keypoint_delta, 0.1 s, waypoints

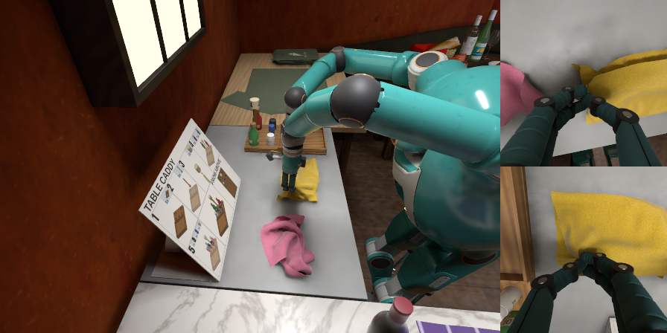R 136 650 907, 0 100 -4, 2 -4 -100, 0, tips 0 -5 146, 12 3 146, -12 5 146. L 110 650 726, 1 100 4, 38 -4 92, 0, tips 0 6 144, 12 -3 147, -12 -1 145. Base. Camera 711, -2 61 79, 100 4 0

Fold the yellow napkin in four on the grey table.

R495513510497499500497499500t500516492i500489495m500488494 L492514508502501499502501499t500488494i500511494m500508496 B500500500
